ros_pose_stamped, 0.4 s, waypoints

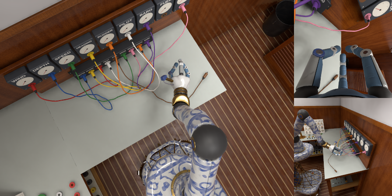R 568 -254 998, 79 -51 -34, -32 -82 48, 16, tips 0 -16 146, 14 8 146, -14 8 146. Base. Camera 342 50 2018, 16 -9 -98, -50 -87 0
pose: {position: {x: 0.5679, y: -0.2537, z: 0.9985}, orientation: {x: 0.820, y: -0.013, z: 0.487, w: 0.302}}
gripper: {position: 0.0158}
thumb: {thumb_x: 0.0000, thumb_y: -0.0157, thumb_z: 0.1465}
index: {index_x: 0.0135, index_y: 0.0080, index_z: 0.1465}
middle: {middle_x: -0.0142, middle_y: 0.0079, middle_z: 0.1464}
base: {forward: 0.0000, left: 0.0000, turn_left: 0.000}

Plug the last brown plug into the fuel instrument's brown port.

pose: {position: {x: 0.4802, y: -0.3021, z: 0.9148}, orientation: {x: 0.849, y: -0.196, z: 0.355, w: 0.340}}
gripper: {position: 0.0160}
index: {index_x: 0.0137, index_y: 0.0077, index_z: 0.1463}
middle: {middle_x: -0.0146, middle_y: 0.0083, middle_z: 0.1465}
